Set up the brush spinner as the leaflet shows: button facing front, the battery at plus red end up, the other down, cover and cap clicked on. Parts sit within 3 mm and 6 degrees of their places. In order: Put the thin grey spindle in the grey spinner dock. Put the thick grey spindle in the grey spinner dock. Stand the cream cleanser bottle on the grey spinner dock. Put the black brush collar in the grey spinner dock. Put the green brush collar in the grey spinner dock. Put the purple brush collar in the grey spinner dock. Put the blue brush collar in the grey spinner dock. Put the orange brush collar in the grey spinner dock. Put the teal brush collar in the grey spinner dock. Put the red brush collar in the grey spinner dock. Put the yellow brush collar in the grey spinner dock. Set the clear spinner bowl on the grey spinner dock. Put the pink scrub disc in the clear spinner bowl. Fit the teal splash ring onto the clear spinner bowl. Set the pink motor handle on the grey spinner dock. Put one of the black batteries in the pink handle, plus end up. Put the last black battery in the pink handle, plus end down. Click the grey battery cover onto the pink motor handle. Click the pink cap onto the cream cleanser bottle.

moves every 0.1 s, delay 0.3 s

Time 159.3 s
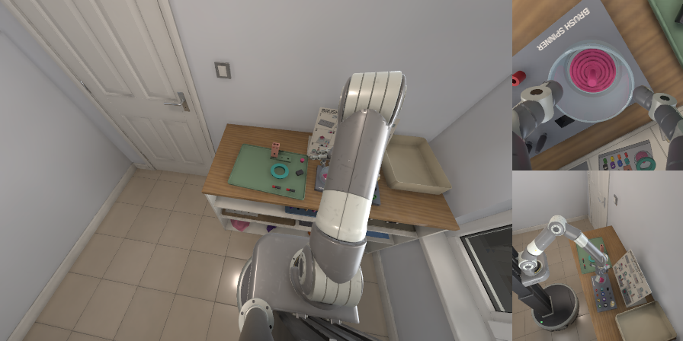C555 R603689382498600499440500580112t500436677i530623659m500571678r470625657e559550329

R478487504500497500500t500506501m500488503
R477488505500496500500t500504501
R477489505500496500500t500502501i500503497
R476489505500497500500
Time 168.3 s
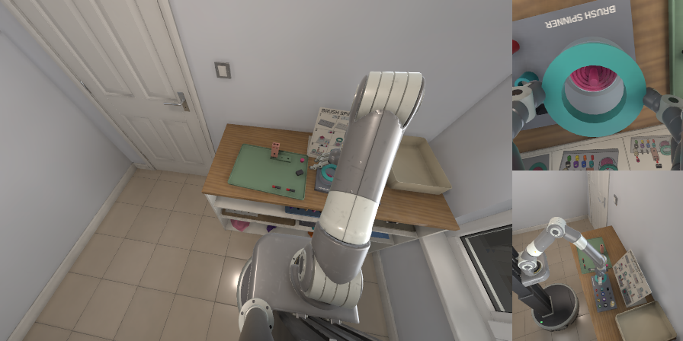C555 R605691381498600504414496552098t500434676i530602674m500556677r470595676e565549326

hold
hold
R500496500
R500493500
R500495500
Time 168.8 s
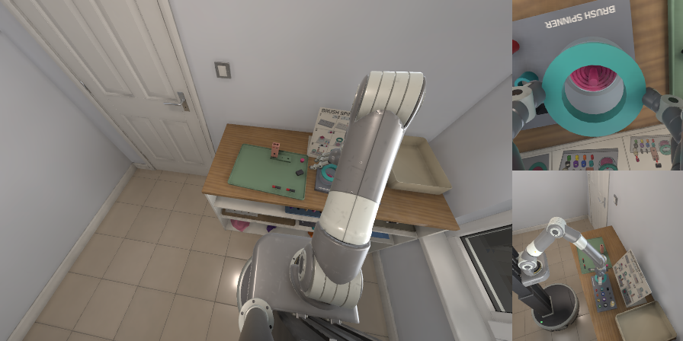C555 R605691381498600504414496552098t500434676i530602674m500556677r470595676e565549326

hold
hold
R500500500499500500500
R500500500497500500500
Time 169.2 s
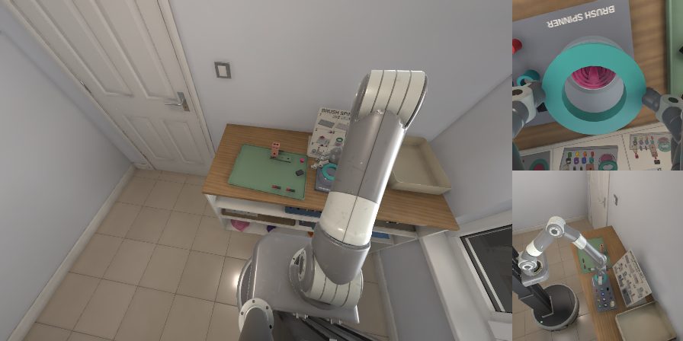C555 R605690381498600504414497552098t500434676i530602674m500556678r470595676e564548325

R499500501496500499500
hold
R500501500499500500500
R501502500
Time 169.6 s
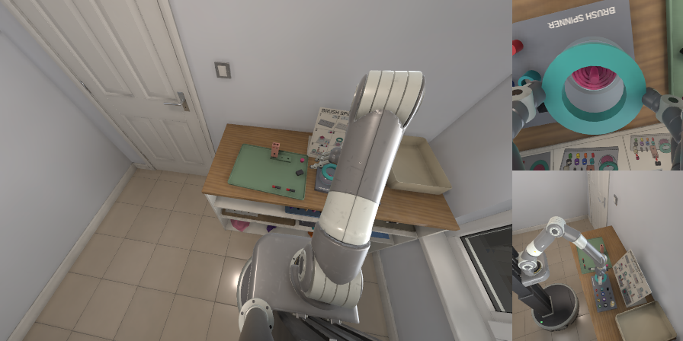C555 R605690381499600501414498552098t500434676i530602674m500556678r470595676e563549327

R501504500
R500504500
R499504500
R500504500
